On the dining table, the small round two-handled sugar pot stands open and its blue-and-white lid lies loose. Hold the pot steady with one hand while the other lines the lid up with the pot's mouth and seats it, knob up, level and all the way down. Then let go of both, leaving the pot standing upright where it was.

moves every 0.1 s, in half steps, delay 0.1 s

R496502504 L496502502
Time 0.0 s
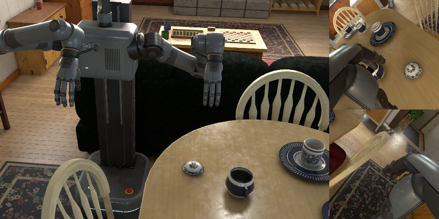C532 R417647515499600499491499400096t517487622i529606623m506607625r482607621e327619561 L545661542501600500509500600096t517513622i529394623m506393625r482393621e542670634

Lt500501499i500498499
Lt500508497i501491496m500495498r500498499
Lt500515492i502484491m500490494r499492495
Lt500519489i502479486m500482488r498485490
Lt500516488i502483487m500482486r498483488
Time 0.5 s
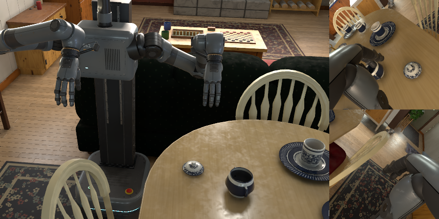C532 R417647515499600499491499400096t517487622i529606623m506607625r482607621e327619561 L545661542501600500509500600096t517527615i531380617m506383618r481385616e542671634

hold
Lt500505495i501496494m500493494r499492494
Lr499494495
hold
Rm500498500 Lr500498498
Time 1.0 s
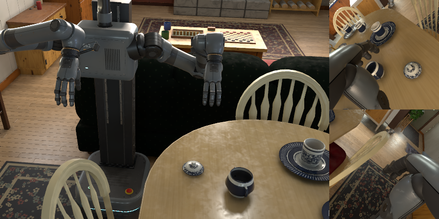C532 R417647515499600499491499400096t517487622i529606623m506607625r482607621e327619561 L545661542501600500509500600096t517537606i532371606m506369608r480370605e542671634

Rm500481499r501490501
Rm500456486r504458495
Ri500499500m500445464r505437468
Rm500460458r503450449
Rm500483470r501478455
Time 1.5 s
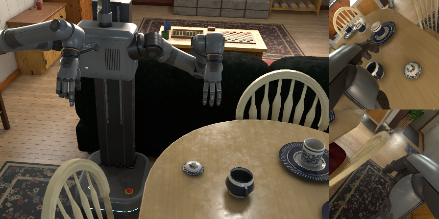C532 R417647515499600499491499400075t517487622i529605624m506553600r487550602e327619561 L545661542501600500509500600096t517537606i532370606m506369607r479369604e542671634

hold
Rm500498493r500500492
Ri500499501m500499495 Li500500501r500501501
R508504497500500496500t500506502i499489502m500500497 L502500494498496502500t500495504i499505505m500505505r501505505
R527506494501498492500t500511502i498484502 L511498487493488508500t500495503m500505504
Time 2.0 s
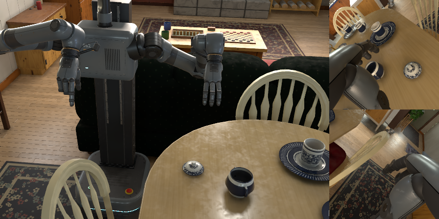C532 R418647515500600499491499400068t517488622i529602625m506544575r487540567e328619560 L546661542500600499508501600096t517536607i532371608m506370609r480371606e542671634

R547506493501498486500t500512501i499487500 L520498479491480513500t500495503i499505504m500505504r500504504
R561508492501498482500t500512500i499491499 L524500472489476517500t500498501m500502501r500502501
R569510491501496480500t500510500i499490500 L526500470487474519500t500494504i500504502m500503501
R573512489502496478500t500512500i499489500 L526500468485472519500t500498501i500501500m500501500
R575514491502496478500t500512500i500495500 L526500468485472519500t500501500i500499500m500500501
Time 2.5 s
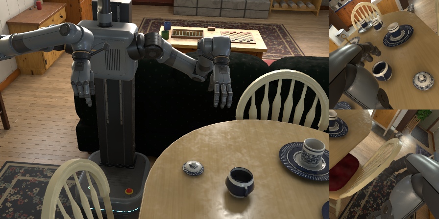C532 R436649512515599501494502400038t517507624i527581625m506544575r487540567e338622554 L552660534485598486484512598096t517529612i531378612m506376612r480375609e540675632

R577514492502496478500t500504500 L526502468485472519500t500502499
R577514492502498478500t500506500i499491499m500500499r500500499 L524502468485470519500
R575514491502498478500t500498500i500498500m500500499r500501500 L524502468485470519500
R577516492502496476500t500502500m500499500r500500501e596522471 L524504468485472519500
R575518491502496476500m500500501r500500501 L522504468487472519500
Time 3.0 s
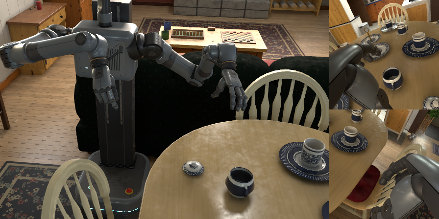C532 R457652510532595503497505400029t517514624i526575625m506544574r487540566e348626549 L559660526475591468458519589096t517531611i531376612m506375613r480375609e538679629

R575518491502496478500i500501500 L521506465487472519500
R575520491502498478500 L523506466485472519500
R577522492502498478500 L521506465485472519500
R575522493502496476500 L521506465487470519500
R575522493500496476500 L519506465487470519500
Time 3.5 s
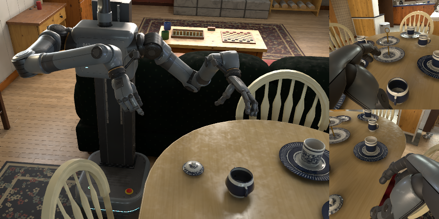C532 R480657508550586507501507400029t517515624i526577625m506544575r487540567e361633546 L566661516469580449433520571096t517531611i531376612m506375613r480375609e534684624

R573524493500498478500 L517510465485472519500
R573524493502498478500e598526505 L517510463485472519500
R575526493502496478500 L517510463487472519500
R575530493502496476500 L515510463487472519500
R571530495502498476500 L513512463485472519500
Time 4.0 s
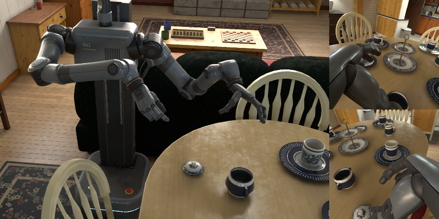C532 R502663506566574511506508401029t517515624i526577625m506544575r487540567e375641546 L573662505472566430413513548096t517531611i531376612m506375613r480375609e529690616

R567530495502498478500 L511512463487472519500
R560528496501498480500e597490519 L511512465487472517500
R548524498499498484500e585474518 L508512469489476515500
R536516497499500488500e583480522 L506510474491482513500
R520510499501500490500e573488521 L501504484493490508500
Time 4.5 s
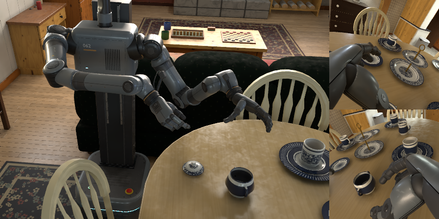C532 R520670505578562513510509401029t517515624i526577625m506544575r487540567e388644548 L577664495480552417403501524096t517531611i531376612m506375613r480375609e521696604

R504504500 L496502494498496502500
hold
hold
L496502500
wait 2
R492498501 L492502499
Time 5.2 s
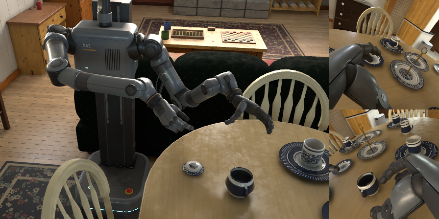C532 R523671505579559514510509401029t517515624i526577625m506544575r487540567e391643549 L578665494482550415402500520096t517531611i531376612m506375613r480375609e519697601

hold
hold
hold
Le521488510
L498502500e548474536
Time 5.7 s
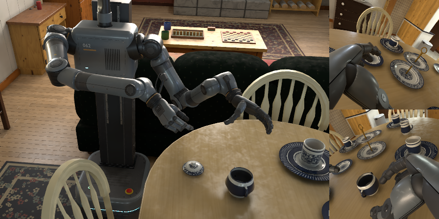C532 R522671505579559514510509401029t517515624i526577625m506544575r487540567e391643549 L577665494482550415402500520096t517531611i531376612m506375613r480375609e519697601

Le568456559
L498498502e574442564
Le572432561
Le566426555
R494500502 L496500500500500500500e559420548
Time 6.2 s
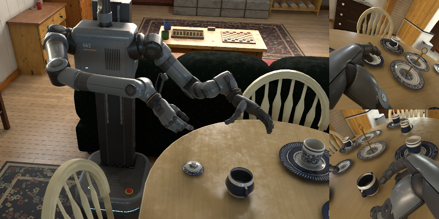C532 R522671505579559514510509401029t517515624i526577625m506544575r487540567e391643549 L577665494482550415402500521096t517531611i531376612m506375613r480375609e537682619

L498500500e553416542
L498500500500500498500e546412533
Le538412527
L494500500500500500500e529424516
Le516456505
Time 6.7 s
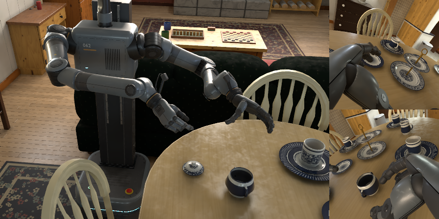C532 R522671505579559514510509401029t517515624i526577625m506544575r487540567e391643549 L578665494483550415402500520096t517531611i531376612m506375613r480375609e547663628

hold
hold
L496504500
R496506504e553502518 L496510500e500510494
R494518502e553516518 L496522500e500520494
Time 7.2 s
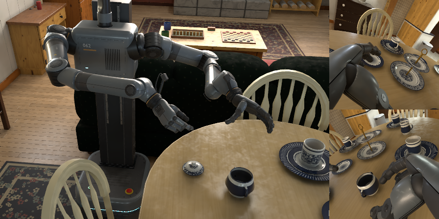C532 R522671505579559514510509401029t517515624i526577625m506544575r487540567e391643549 L577665494482550415402500520096t517531611i531376612m506375613r480375609e548658629

R494532502e551528518 L496536500e500530496
R496544502e551534518 L496546500e500540496
R496550502e553540518 L496552500e500546496
R496544502e551540518 L496548500e500542494
R494538504e549536518 L494542500e500538494
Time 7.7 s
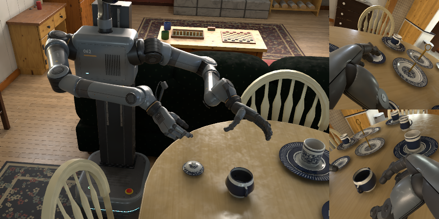C532 R522682504579559514510509401029t517515624i526577625m506544575r487540567e391653549 L578676494482550415402500520096t517531611i531376612m506375613r480375609e548670629

R494534504e549532516 L494536500e502534494
R494536502e549534516 L496538500e502536494
R494538502e549538516 L496540500e502540496
R496542502e549542518 L496546500e500542496
R496538502e549538516 L496540500e500538496
